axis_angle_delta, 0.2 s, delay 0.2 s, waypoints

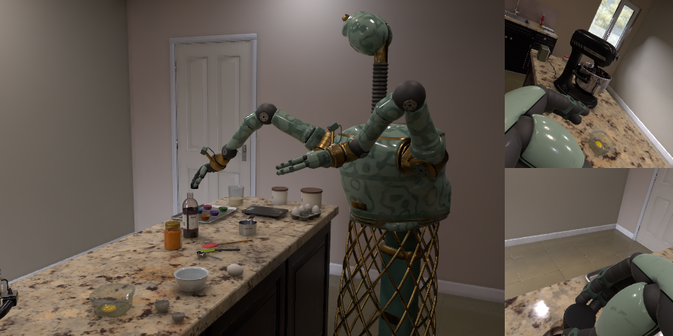R 325 -630 1013, 55 -24 -80, -40 -91 0, 23, tips 12 20 104, 18 55 105, 3 56 105. L 373 -44 1159, 44 -84 -33, -88 -47 2, 81, tips 13 10 103, 18 -89 104, 3 -89 105. Camera 1181 894 1347, -59 -79 -15, -80 59 0

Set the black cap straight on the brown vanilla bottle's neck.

right position: 1.6 -0.6 -1.1; rotation: -0.03 -0.42 0.91 0.9; gripper: 0.9; thumb: 0.2 0.8 -0.1; index: 0.0 -0.6 -0.2; middle: 0.0 -0.1 0.0
left position: 0.0 0.0 0.0; rotation: -0.69 -0.70 -0.19 0.1
